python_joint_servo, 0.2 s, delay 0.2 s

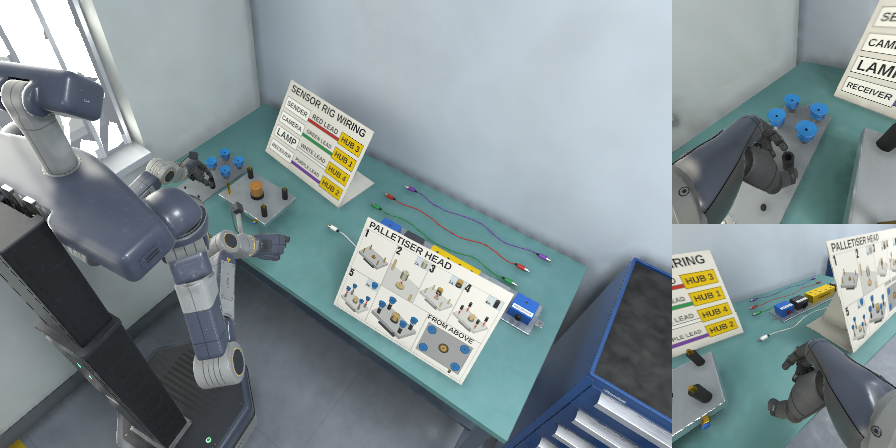R joints -54 -38 27 131 -27 -67 117, 380 -220 113, 56 33 -76, 48 -88 -3, 32, tips 15 14 124, 16 79 125, 6 43 74, -10 40 66, -21 39 60. L joints -20 4 17 95 -9 -51 59, 543 170 44, 37 -42 -83, -74 -67 0, 17, tips 15 -24 124, 16 -69 126, 6 -44 74, -10 -40 66, -21 -39 60. Torso joints 661. Base. Camera -296 -754 1176, 59 29 -76, 48 -88 4
right.servo_j([-0.945, -0.655, 0.463, 2.284, -0.479, -1.175, 2.040])
right.gripper.move(0.032)
right.move_thumb(0.015, 0.014, 0.124)
right.move_index(0.016, 0.079, 0.125)
right.move_middle(0.006, 0.043, 0.074)
right.move_ring(-0.010, 0.040, 0.066)
right.move_little(-0.021, 0.039, 0.060)
left.servo_j([-0.342, 0.066, 0.290, 1.667, -0.152, -0.892, 1.022])
left.gripper.move(0.017)
left.move_thumb(0.015, -0.024, 0.124)
left.move_index(0.016, -0.069, 0.126)
left.move_middle(0.006, -0.044, 0.074)
left.move_ring(-0.010, -0.040, 0.066)
left.move_little(-0.021, -0.039, 0.060)
torso.move(0.661)
base.move(0.000, 0.000, 0.000)

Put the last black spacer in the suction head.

right.move_index(0.015, 0.079, 0.125)
left.servo_j([-0.343, 0.063, 0.289, 1.650, -0.158, -0.873, 1.031])
left.gripper.move(0.006)
left.move_thumb(0.015, -0.031, 0.124)
left.move_index(0.015, -0.060, 0.126)
left.move_ring(-0.010, -0.040, 0.065)
